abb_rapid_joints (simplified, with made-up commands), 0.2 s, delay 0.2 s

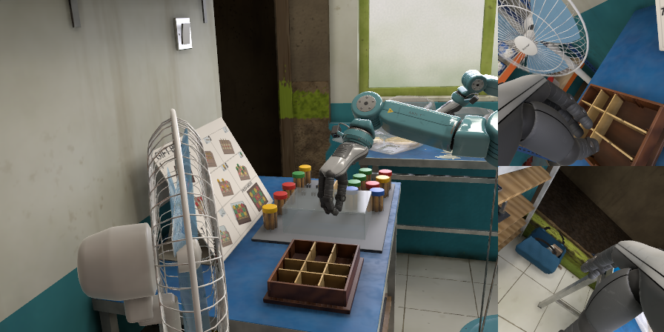R joints -26 42 16 144 32 -76 26, 316 -332 869, -6 0 -100, 100 0 -6, 96, tips 15 -12 123, 21 106 124, 4 106 125. L joints 29 58 -14 94 19 -95 76, 477 571 921, 1 8 -100, -32 -94 -8, 13, tips 15 -33 124, 21 -61 125, 4 -61 125. Torso joints 309. Base. Camera 222 1514 1300, 41 -87 -28, -91 -41 -6
T_ROB_R: MoveAbsJ [-25.9,42.3,15.9,143.7,31.7,-75.8,25.9], v10, fine, tool0;
T_ROB_R: g_MoveTo 96.0;
T_ROB_R: Set_thumb [15.0,-12.0,123.1];
T_ROB_R: Set_index [21.2,105.6,124.3];
T_ROB_R: Set_middle [4.0,106.3,125.3];
T_ROB_L: MoveAbsJ [29.0,57.9,-14.3,94.5,19.3,-94.8,76.1], v10, fine, tool0;
T_ROB_L: g_MoveTo 12.7;
T_ROB_L: Set_thumb [15.1,-33.0,124.4];
T_ROB_L: Set_index [21.5,-60.8,125.1];
T_ROB_L: Set_middle [3.8,-60.6,125.3];
Set_torso [308.5];
Set_base [0.0,0.0,0.0];

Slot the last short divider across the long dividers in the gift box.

T_ROB_R: MoveAbsJ [-25.9,42.4,16.1,143.9,31.8,-75.9,25.9], v10, fine, tool0;
T_ROB_L: MoveAbsJ [33.0,53.2,-21.6,104.9,19.5,-96.2,71.7], v300, fine, tool0;
T_ROB_L: g_MoveTo 12.8;
T_ROB_L: Set_thumb [14.9,-33.0,124.3];
T_ROB_L: Set_index [21.5,-61.1,124.9];
Set_base [0.0,0.3,0.0];
